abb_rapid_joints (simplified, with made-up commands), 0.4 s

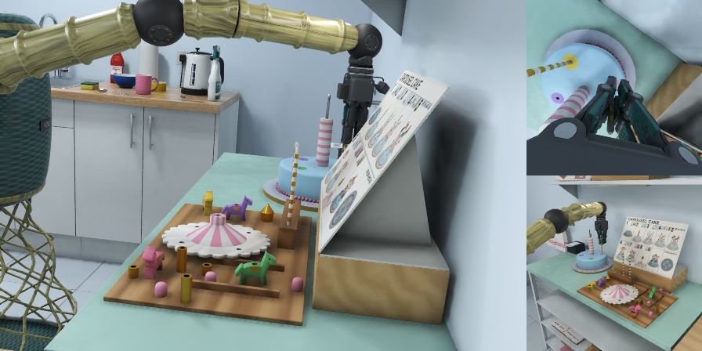R joints 113 2 40 36 -37 -85 11, 1017 -69 1015, 0 0 -100, 16 -99 0, 7. Torso joints 533. Base. Camera 852 -1409 1244, -4 97 -25, 100 6 8
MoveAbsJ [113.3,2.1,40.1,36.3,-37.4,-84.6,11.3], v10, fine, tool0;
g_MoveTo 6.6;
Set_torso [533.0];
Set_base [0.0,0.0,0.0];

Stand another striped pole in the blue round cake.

MoveAbsJ [113.2,2.2,40.1,36.2,-37.4,-84.7,11.3], v10, fine, tool0;
g_MoveTo 20.8;
Set_base [0.1,0.0,0.0];
